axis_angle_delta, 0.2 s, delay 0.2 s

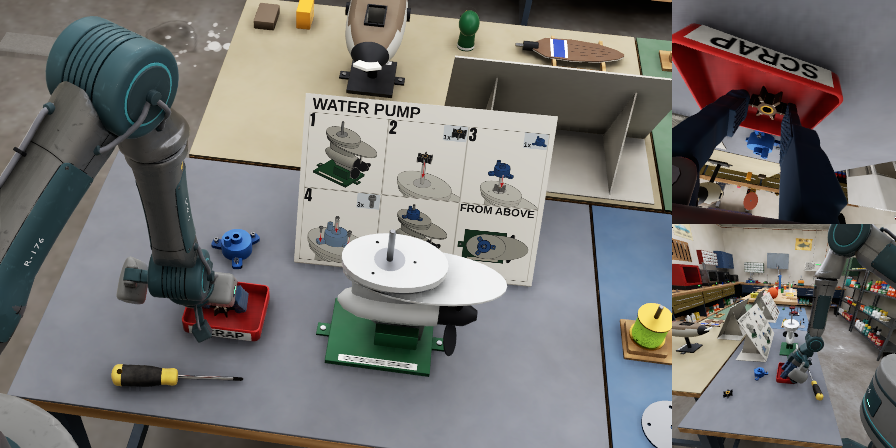R 543 4 22, 47 18 -86, -36 93 0, 42. Base. Camera -182 -582 1192, 61 30 -73, 47 -88 3

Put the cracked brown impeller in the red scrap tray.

position: 0.0 0.0 0.0; rotation: -0.53 0.80 -0.27 0.1; gripper: 5.7
base: 0.0 0.0 0.0
